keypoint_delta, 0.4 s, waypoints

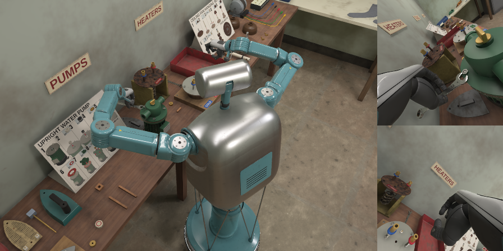R 119 1013 1436, -30 91 29, -67 -42 62, 5, tips 18 32 106, 18 62 108, 6 43 74. L -309 1164 1205, -1 100 5, -21 5 -98, 8, tips 13 -35 124, 24 -58 125, 6 -59 125. Base. Camera 1347, 0 74 67, 100 0 0

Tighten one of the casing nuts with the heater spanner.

R500500500498498502504502497t500500500i500499500m500500499 L506500500502499507499500491t504480492i497510496m500511495 B500500500
